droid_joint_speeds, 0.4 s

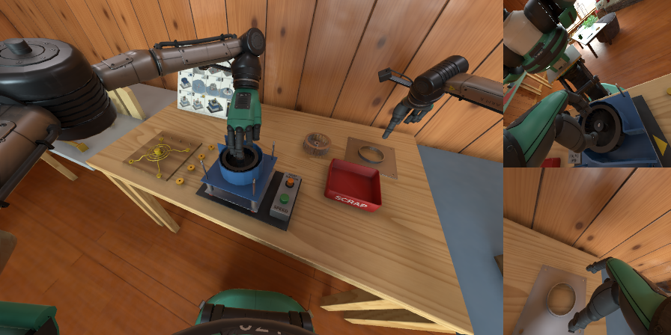R joints 98 55 -93 73 -122 69 -116, 650 -430 137, -1 -1 -100, 77 -63 0, 96, tips 15 -12 123, 23 102 125, 6 107 125, -10 40 66, -21 39 60. L joints 106 15 -99 63 127 -113 -130, 480 64 181, 1 -1 -100, 100 -4 1, 38, tips 14 -20 124, 23 -73 126, 7 -73 126, -10 -40 66, -21 -39 60. Torso joints 233. Base. Head 4 41. Camera 143 6 481, 65 5 -75, 7 -100 -1

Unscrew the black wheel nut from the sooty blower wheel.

[0.00, 0.00, 0.00, 0.00, 0.00, 0.00, 0.00, 0.01, 0.000, 0.000, 0.000, 0.000, 0.000, 0.000, 0.000, 0.000, 0.000, 0.000, 0.000, 0.000, 0.000, 0.000, 0.000, -0.12, 0.01, -0.02, 0.02, -0.10, 0.08, -0.06, 0.60, 0.000, 0.000, 0.000, 0.000, 0.000, 0.000, 0.000, 0.000, 0.000, 0.000, 0.000, 0.000, 0.000, 0.000, 0.000, 0.000, 0.000, 0.000, 0.000, 0.00, 0.00]
